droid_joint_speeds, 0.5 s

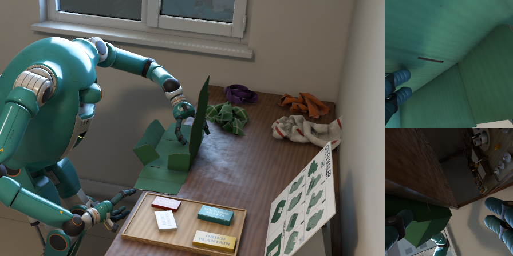R joints 7 56 -19 91 -18 52 -104, 397 -257 754, 48 88 -5, -33 13 -93, 83, tips 0 -51 145, 12 49 146, -12 50 146. L joints 52 63 -38 121 -132 51 99, 543 138 858, 59 -47 -66, 75 61 24, 88, tips 0 53 145, 12 -52 147, -12 -52 147. Torso joints 425. Base. Camera 914 -1797 1787, -18 89 -41, 97 23 7

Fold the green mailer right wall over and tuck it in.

[0.00, 0.37, 0.04, 0.47, 0.14, -0.31, 0.40, 0.34, 0.000, 0.000, 0.000, 0.000, 0.000, 0.000, 0.000, 0.000, 0.000, 0.00, 0.00, 0.00, 0.00, 0.00, 0.00, 0.00, 0.23, 0.000, 0.000, 0.000, 0.000, 0.000, 0.000, 0.000, 0.000, 0.000, -0.001, 0.000, 0.000, 0.000]
